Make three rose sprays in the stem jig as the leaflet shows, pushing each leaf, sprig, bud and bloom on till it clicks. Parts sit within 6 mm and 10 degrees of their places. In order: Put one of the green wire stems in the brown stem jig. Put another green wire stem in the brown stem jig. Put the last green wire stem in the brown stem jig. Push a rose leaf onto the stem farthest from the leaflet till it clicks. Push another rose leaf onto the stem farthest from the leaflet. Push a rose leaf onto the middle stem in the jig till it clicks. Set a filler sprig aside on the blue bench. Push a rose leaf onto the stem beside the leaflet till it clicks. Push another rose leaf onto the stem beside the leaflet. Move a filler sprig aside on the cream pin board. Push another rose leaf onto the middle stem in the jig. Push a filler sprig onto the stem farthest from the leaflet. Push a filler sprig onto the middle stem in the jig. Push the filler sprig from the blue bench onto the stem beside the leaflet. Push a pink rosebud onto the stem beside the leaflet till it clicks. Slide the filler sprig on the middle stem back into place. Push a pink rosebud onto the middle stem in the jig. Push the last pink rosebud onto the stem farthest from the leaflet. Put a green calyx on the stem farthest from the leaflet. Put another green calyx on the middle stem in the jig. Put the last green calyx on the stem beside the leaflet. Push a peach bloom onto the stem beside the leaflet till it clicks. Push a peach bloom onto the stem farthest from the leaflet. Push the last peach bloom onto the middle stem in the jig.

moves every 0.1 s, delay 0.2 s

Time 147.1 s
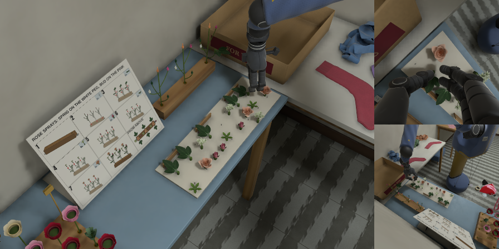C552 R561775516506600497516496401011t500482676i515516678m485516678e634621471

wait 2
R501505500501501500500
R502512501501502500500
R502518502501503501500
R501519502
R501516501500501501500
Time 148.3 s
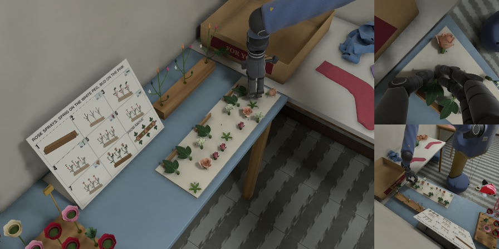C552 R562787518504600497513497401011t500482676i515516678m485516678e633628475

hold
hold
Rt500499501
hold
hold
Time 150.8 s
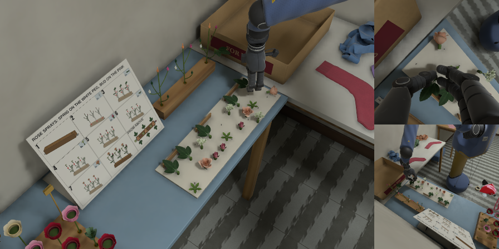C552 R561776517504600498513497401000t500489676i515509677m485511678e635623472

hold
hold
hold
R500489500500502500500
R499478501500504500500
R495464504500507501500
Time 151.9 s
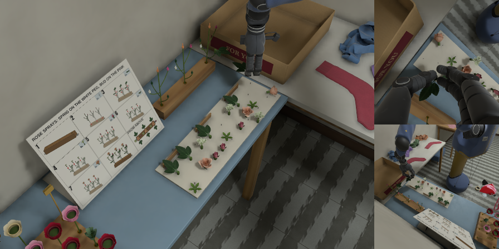C552 R556755521502600498498498400000t500489676i515509677m485511678e637614467

R473457523500511501500
R470460524501510501500
R468464525501510501500
R467468526501510502500m500496499
R466474528501510502500
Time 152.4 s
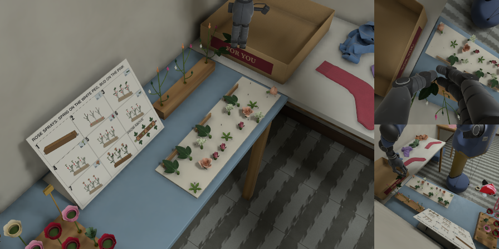C552 R541732533499600498479498402000t500489676i515508677m485511678e625612465

R465479529501510501500
R467488528501509501500e447529505
R469495526501509501500e450534505
R473503524501508501500e452537504
R475512521502508501500e454537503
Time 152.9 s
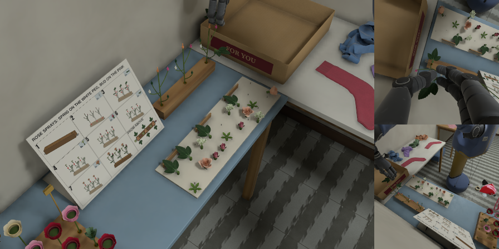C552 R521722549497600498460497408000t500489676i515508677m485510678e602620465

R477520519502508501500
R482530516502508502500
R488539512502509502500
R494539507501508502500
R498530503501506501500
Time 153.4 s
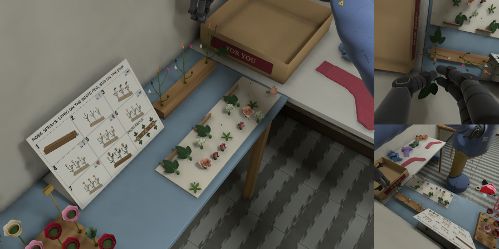C552 R510732558495600500448498414000t500489676i515508677m485510678e586636467

R500515499501504501500
R501505497
hold
hold
hold
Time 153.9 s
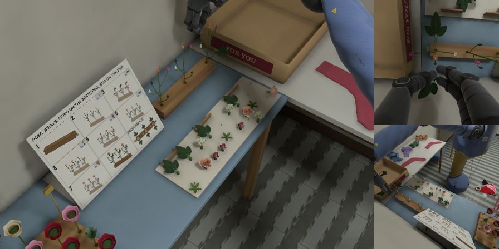C552 R508743559494600501442498419000t500489676i515508677m485510678e587642469

hold
hold
hold
R503498497
hold
hold
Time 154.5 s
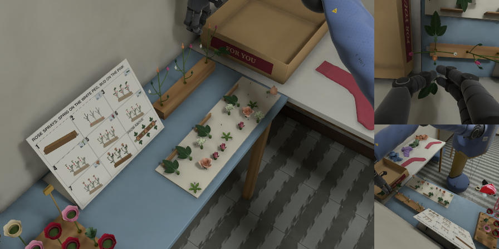C552 R508743559494600501442498419000t500489676i515508677m485510678e587642469

R502498498
hold
R503499498
R504500497
R507503496
R510507494
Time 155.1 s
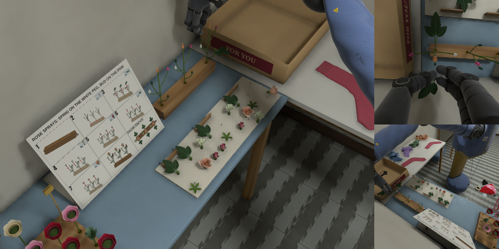C552 R509744559494600501442498419000t500489676i515508677m485510678e588642470

R512510493500500501500
R511510494
R509508495
R505506496
R502504497
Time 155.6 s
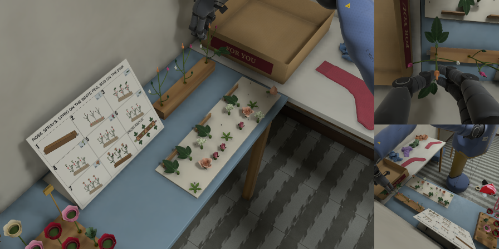C552 R513749557493600502442497419000t500489676i515508677m485510678e597642473

R502504498
R502504499
R502503499
hold
hold
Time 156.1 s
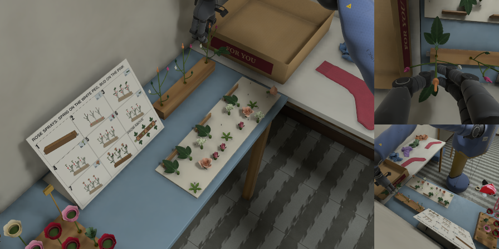C552 R513752557493600502442497419000t500489676i515508677m485510678e597644474

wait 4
Rm500498499
Rt500501500m500499500
Rt500499500i500501500m500501500
Rt500497500i500503500m500503500
Rt500496500i500504500m500504500
